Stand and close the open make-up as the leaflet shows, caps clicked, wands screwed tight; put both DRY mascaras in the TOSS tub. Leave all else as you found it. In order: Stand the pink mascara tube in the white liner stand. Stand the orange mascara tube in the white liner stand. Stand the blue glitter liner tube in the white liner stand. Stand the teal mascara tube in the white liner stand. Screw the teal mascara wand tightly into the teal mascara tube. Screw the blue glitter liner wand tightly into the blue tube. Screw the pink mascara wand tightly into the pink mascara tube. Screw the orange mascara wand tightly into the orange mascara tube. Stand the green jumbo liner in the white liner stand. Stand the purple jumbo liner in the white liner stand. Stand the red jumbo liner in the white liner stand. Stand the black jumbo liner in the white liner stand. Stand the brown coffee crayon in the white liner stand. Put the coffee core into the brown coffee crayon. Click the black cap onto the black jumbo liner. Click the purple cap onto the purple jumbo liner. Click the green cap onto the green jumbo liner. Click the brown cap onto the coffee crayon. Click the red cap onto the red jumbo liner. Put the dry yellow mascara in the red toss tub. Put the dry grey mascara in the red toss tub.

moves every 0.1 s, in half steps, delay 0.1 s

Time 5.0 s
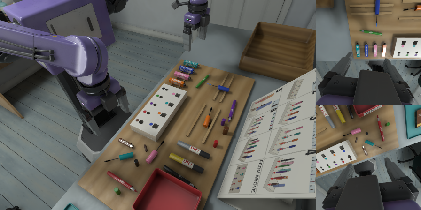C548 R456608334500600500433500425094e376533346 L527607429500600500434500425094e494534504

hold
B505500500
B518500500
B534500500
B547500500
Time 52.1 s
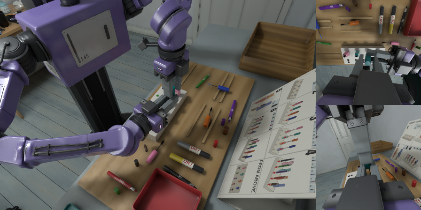C548 R502610359567500574574500433017e383598310 L501605358500600500434500425030e515542440

hold
L500500500500500500470
hold
hold
hold
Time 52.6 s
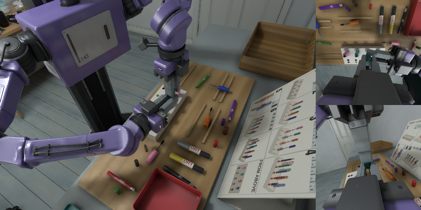C548 R502610359567500574574500433017e383598310 L501605358500600500434500425017e515542440

hold
hold
R501500501500500500513
hold
hold
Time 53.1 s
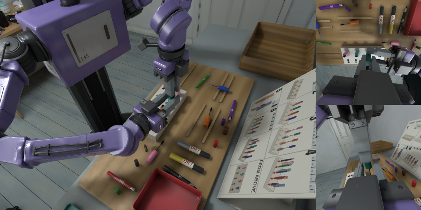C548 R502610359567500574574500433030e383598310 L501605358500600500434500425016e515542440

hold
R491500492
R478500477
R465500464 L500500508500488500500
R462500459 L499500521501468499500
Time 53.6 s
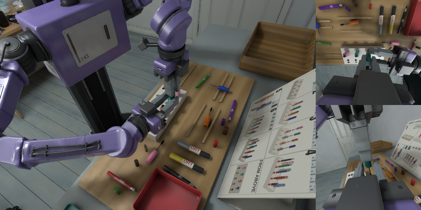C548 R501610357567500574574500433030e382598310 L501605358500600500434500425016e515542440

R467498465 L498502540501442499500e499470535
L497502555500418500500e496460548
R491500492 L497504567500402500500e493456557
L498504569500394500500e486452561
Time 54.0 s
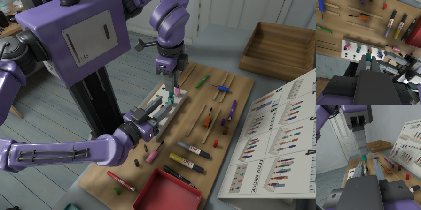C548 R496610352567500574574500433030e376596309 L501605364500600500462500407016e514538445

L499504565500400500500e483454556
L497504555500414500500e483460547
L498502540500440500500
L498502523500466500500
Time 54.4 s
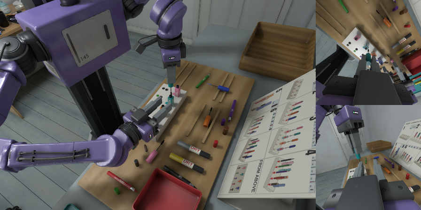C548 R496610352567500574574500433030e376596309 L500606374500600499516499401016e512531454

L500500508
hold
hold
hold
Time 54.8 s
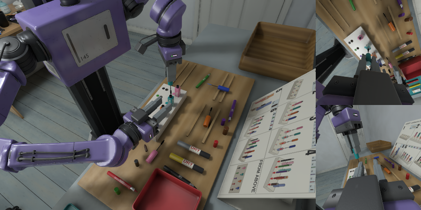C548 R496610352567500574574500433030e376596309 L500606376500600500525500403016e511529456

L500502500
L500508500
L500512500
L500516500
hold
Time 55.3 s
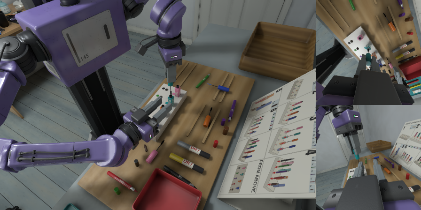C548 R496610352567500574574500433030e376596309 L500608376500600500525500403016e511529456

hold
L500502500
hold
hold
L500518500
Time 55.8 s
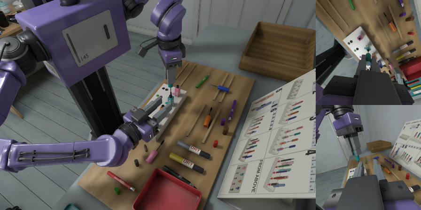C548 R496610352567500574574500433030e376596309 L500609376500600500525500403016e511529456

L500536500
L499552501e512520487
L500556500
L499556501
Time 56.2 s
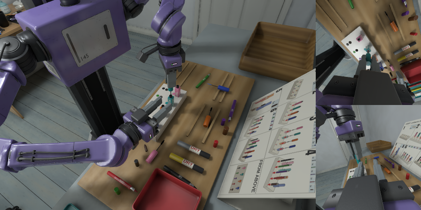C548 R496610352567500574574500433030e376596309 L500614376500600500525500403016e512531454

L500550500500508500500
L500534500500548500500e525532494
L500518500500594500500e537546502
L500506500500632500500e544556509
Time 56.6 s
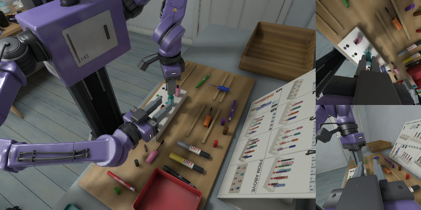C548 R495610352567500574574500433030e376596309 L500622376500600500512500401016e514534452

L503504500500648500500
L503504500501652501500e540560507
L503504500500654500500
L503504500500654500500e534562505
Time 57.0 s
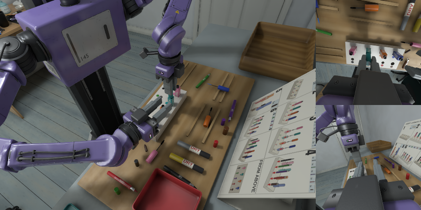C548 R495610352567500574574500433030e376596309 L500622376500600500428500430016e522545454

L503504500500654500500
L501504499500654500500e526560502
L501504499500654500500
L501504499500654500500e521560501
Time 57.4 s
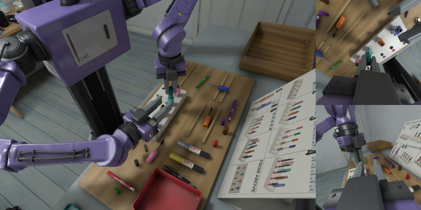C548 R495610352567500574574500433030e376596309 L500622376500600500400500499016e526552454

L501504499499654499500
L501504499499654499500e517560500
L503504500499656499500
L503504500500656500500e511556500
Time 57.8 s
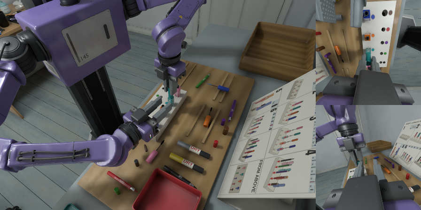C548 R495610352567500574574500433030e376596309 L500622376500600500435500576016e529561454

L501504499500656500500
L501504499500654500500e508558500
L501504501500654500500
L501504501499654501500e506562500
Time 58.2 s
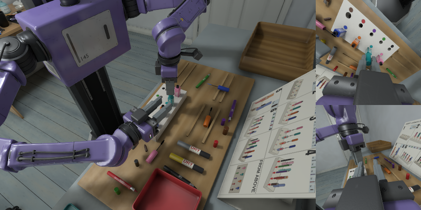C548 R495610352567500574574500433030e376596309 L500622376500600501527499596016e530572454

L501504501499654501500
L503504500500654500500e500558494
R500500500 L501504501500656500500
L501504499500656500500e496562493
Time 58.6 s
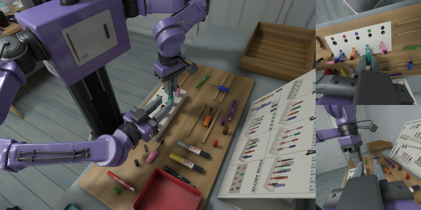C548 R496610352567500574574500433030e376596309 L500622376500600500586500551016e531578453

L503504500500648500500
L503504500500606500500
hold
L500504500499522499500
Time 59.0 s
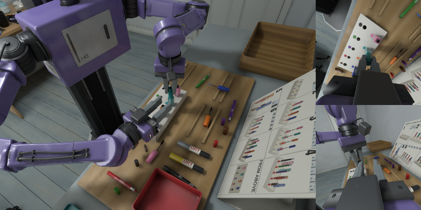C548 R495610352567500574574500433030e376596309 L500622376500600500598500479016e530586452

hold
hold
hold
L503504500500500500514
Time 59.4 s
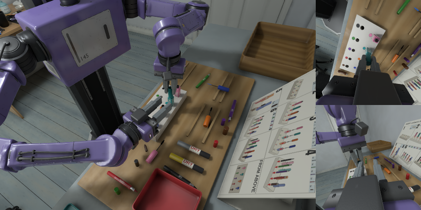C548 R495610352567500574574500433030e376596309 L500622376500600500597500474016e530587452

hold
hold
hold
L500496500500476500500
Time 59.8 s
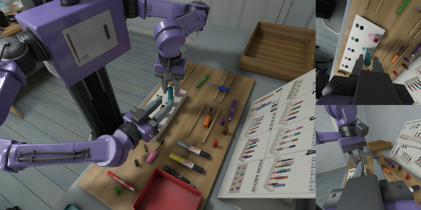C548 R496610352567500574574500433030e376596309 L500623376500600500597500474030e530588452

L499496499500430500500e504474504
L499496499500388500500
L500498500500364500500e504452507
L500498500500354500500
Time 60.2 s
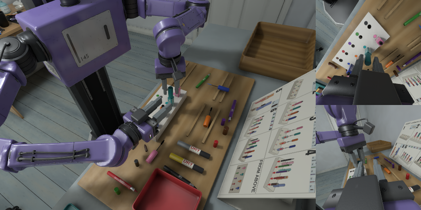C548 R496610352567500574574500433030e376596309 L500622376500600500597500523030e530582453

L500498500500352500500e502450507
L500500500500352500500
L500498500500352500500e499456504
L500498500500352500500
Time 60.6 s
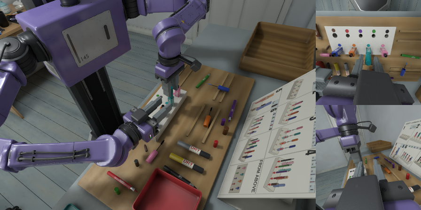C548 R496610352567500574574500433030e376597309 L500622376500600500557500582030e531576454

L500498500500352500500e496452504
L500500500500352500500
L500500500500352500500e493452504
L500500500500350500500
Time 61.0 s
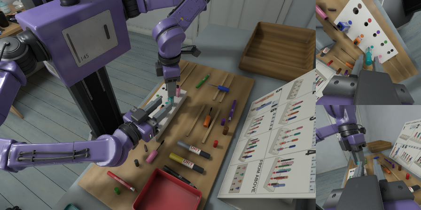C548 R496610352567500574574500433030e376596309 L500622376500600500476500597030e530567454

L500500500500350500500e490454504
L500498500500352500500
L499498501500352500500e486452503
L500498500500352500500
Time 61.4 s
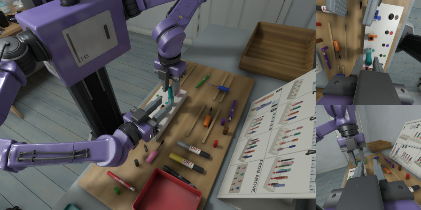C548 R496610352567500574574500433030e376596309 L500622376500600500407500537030e527557454

L500500500500352500500e482450499
L500500500500352500500
L500500500500352500500e477450498
L500500500500352500500
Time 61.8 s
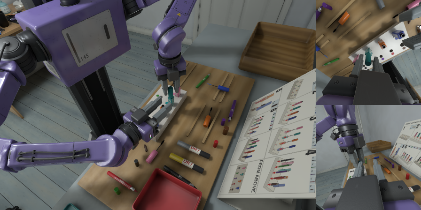C548 R496610352567500574574500433030e376596309 L500622376500600500406500465030e525550454

L500500500500352500500e470448497
L500498500500352500500
L500498500500352500500e462446494
L500498500499376499500
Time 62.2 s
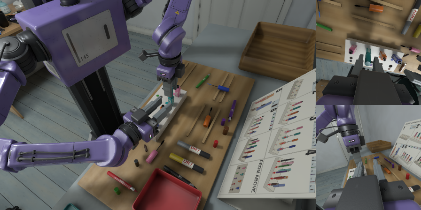C548 R496610352567500574574500433030e376596309 L500622376500600501464500407030e520542453

L500500500499420499500
hold
hold
hold
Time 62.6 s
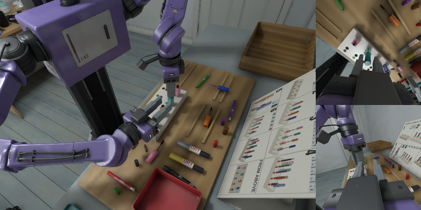C548 R495610352567500574574500433030e376596309 L500622376500600500508500400030e515535452

hold
L500500500500502500470
hold
hold
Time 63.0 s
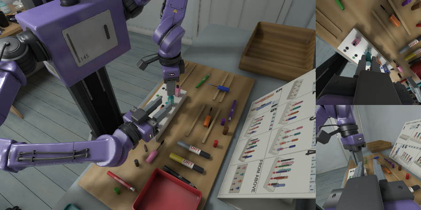C548 R495610352567500574574500433030e376596309 L500622376500600500508500400017e515535452

hold
L500500500500508500500
L500500500500546500500e520522505
L500502500500592500500
L501502501500626500500e540554510
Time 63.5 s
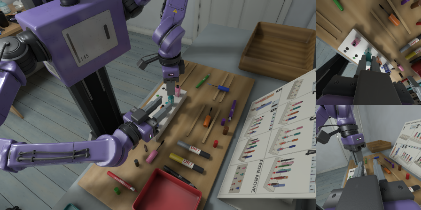C548 R495610352567500574574500433030e376596309 L500622376500600500495500400017e517538452

L501502501500642500500
L501502501500646500500e537560510
L500502500500648500500
L500502500500648500500e530558503
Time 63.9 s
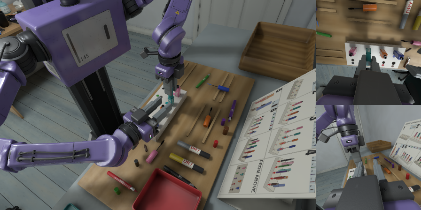C548 R495610352567500574574500433030e376596309 L500622376500600500433500426017e522544454

L501502501500648500500
L501502501500648500500e524558501
L503502500501648499500
L503502500501648499500e518558498
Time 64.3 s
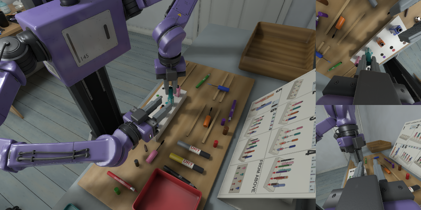C548 R495610352567500574574500433030e376596309 L500622376499600500400499500017e526553455

L503502500500648497500
L503502500499648499500e513554498
L503502500499648499500
L503502500499648499500e508550497
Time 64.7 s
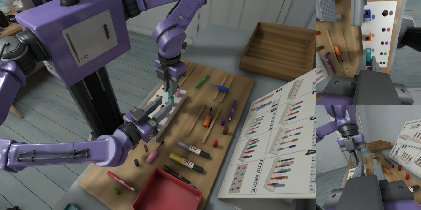C548 R495610352567500574574500433030e376596309 L500622376499600500442500581016e529564455

L503502500499648499500e507552496
L501502499499648499500
L501502499499650499500e504550496
L501502499499650499500e503554494
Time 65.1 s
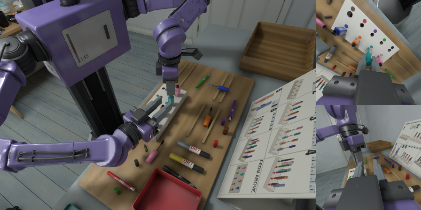C548 R495610352567500574574500433030e376596309 L500623376499600500512500599016e530570454

L501502499499650499500
L501502499499648499500e498556493
L501502499499648499500
L503502500499648499500e496554493
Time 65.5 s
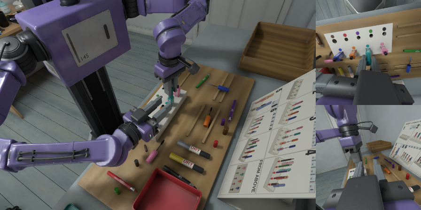C548 R495610352567500574574500433030e376596309 L500623376499600501588500548016e530581453

L503502500499642499500
L501502501500604500500
hold
L501502501501524499500
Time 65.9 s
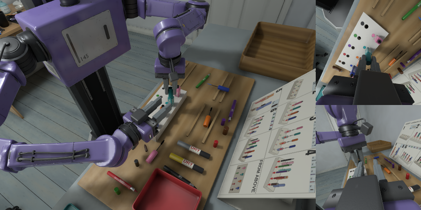C548 R495610352567500574574500433030e376596309 L500623376499600500598501480017e530587452

hold
hold
hold
L501502501499500499513
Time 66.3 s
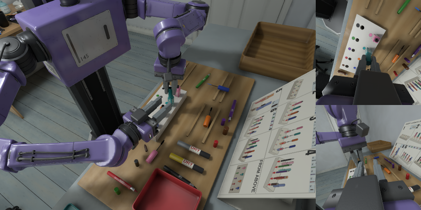C548 R495610352567500574574500433030e376596309 L500623376500600500597501474017e530587452

hold
hold
hold
hold
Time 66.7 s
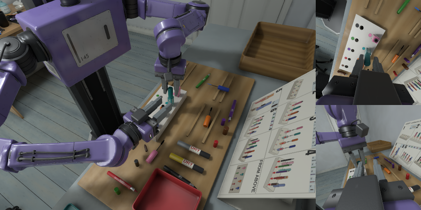C548 R496610352567500574574500433030e376596309 L500623376500600500597500474030e530587452

hold
L500500500
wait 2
R503496503479494499500 L500472500
R506490506458486498500 L506444503500496500500e501464496
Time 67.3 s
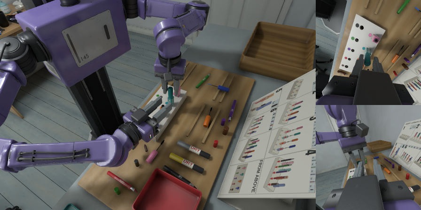C548 R496610352567500574574500433030e376596309 L500623376500600500597500474030e530587452

R512484508432478496500 L536428517500476500500
R513480510414474495500 L573432536500450500500
R516478507402472495500 L609458554500426500500
R517476505398468497500 L628482563501412501500e514474590
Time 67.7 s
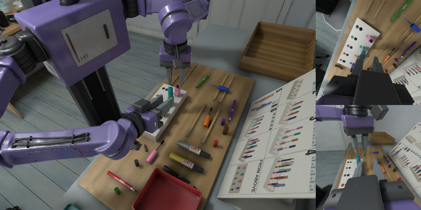C548 R497608353558527577581475447030e381587308 L507612379500600500599500490030e531580455

R516474501400464498500 L633514566501408501500e511500590
R516472498402458501500 L635538564500406500500
R514470497407450505500e586402532 L630560563501410499500
R511470497410442511500e594412543 L623578562501414499500
